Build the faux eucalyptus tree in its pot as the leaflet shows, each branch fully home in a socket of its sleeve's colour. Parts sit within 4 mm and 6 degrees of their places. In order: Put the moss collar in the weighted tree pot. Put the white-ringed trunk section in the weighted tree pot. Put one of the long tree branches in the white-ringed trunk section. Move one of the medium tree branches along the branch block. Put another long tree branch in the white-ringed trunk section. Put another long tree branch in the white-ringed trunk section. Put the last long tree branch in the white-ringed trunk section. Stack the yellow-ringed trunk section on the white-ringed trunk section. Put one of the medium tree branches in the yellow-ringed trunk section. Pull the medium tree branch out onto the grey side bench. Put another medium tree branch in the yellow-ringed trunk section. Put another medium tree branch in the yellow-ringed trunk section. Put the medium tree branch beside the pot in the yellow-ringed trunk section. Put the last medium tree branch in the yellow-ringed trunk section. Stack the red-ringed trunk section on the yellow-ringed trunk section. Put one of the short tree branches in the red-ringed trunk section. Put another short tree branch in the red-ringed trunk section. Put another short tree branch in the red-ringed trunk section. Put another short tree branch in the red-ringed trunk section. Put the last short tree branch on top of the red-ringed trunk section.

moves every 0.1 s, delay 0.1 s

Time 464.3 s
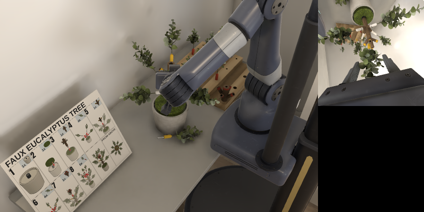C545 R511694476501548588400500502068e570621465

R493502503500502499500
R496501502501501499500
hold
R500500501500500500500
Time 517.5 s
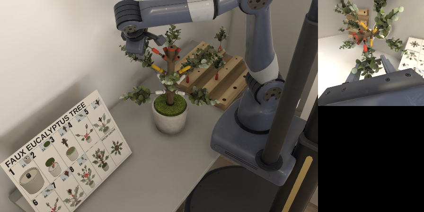C545 R487679490512583554483556419057e563622474

hold
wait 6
R501500504499501500500
R500501506497502499500
R500501506497502499500
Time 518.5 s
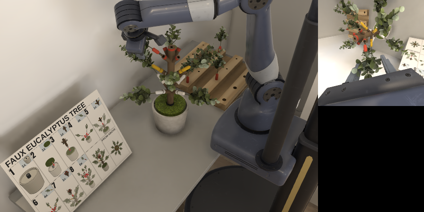C545 R487679491513583554482555419057e563622474

R501500504498502500500
hold
hold
hold
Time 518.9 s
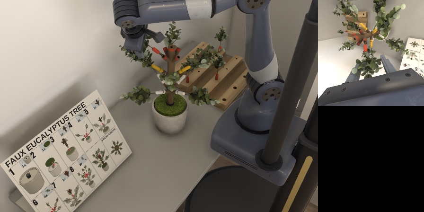C545 R487680492515585551481553417057e562622475

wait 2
R502500500
R503501499
R504502500
R503503502
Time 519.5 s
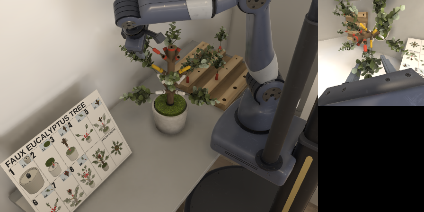C545 R488680492515585551481553417057e562622475

R502503503
R502503503
R502502503
R503502502
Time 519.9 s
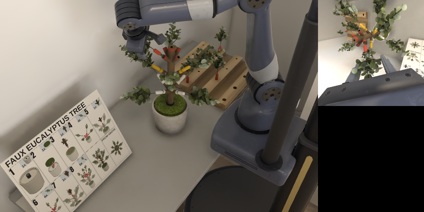C545 R488682493515585551481553417057e563621475

R503503502
R504503503
R504504503
R504504503
